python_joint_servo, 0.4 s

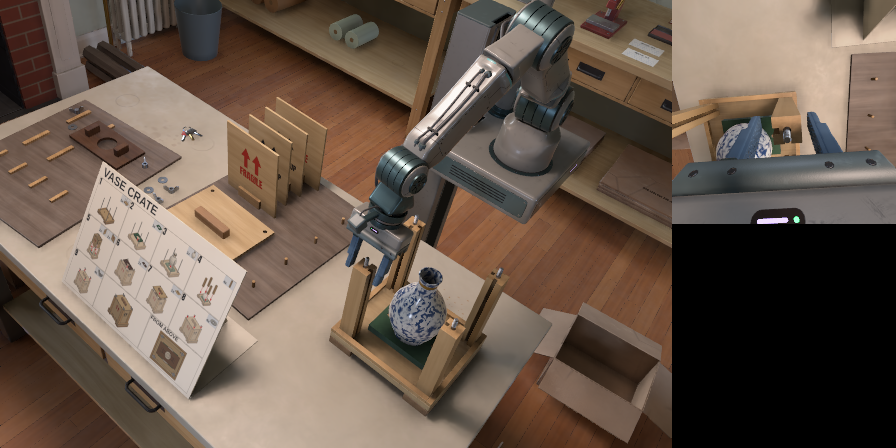R joints 86 41 -11 85 11 43 -11, 27 -627 249, -1 -20 -98, -100 0 1, 56. Torso joints 607. Base. Camera 381 -1308 1095, -39 61 -70, 76 63 13
arm.servo_j([1.500, 0.714, -0.189, 1.489, 0.185, 0.749, -0.183])
arm.gripper.move(0.056)
torso.move(0.607)
base.move(0.000, 0.000, 0.000)

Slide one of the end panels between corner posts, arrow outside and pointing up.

arm.servo_j([1.482, 0.560, -0.217, 1.632, 0.174, 0.763, -0.172])
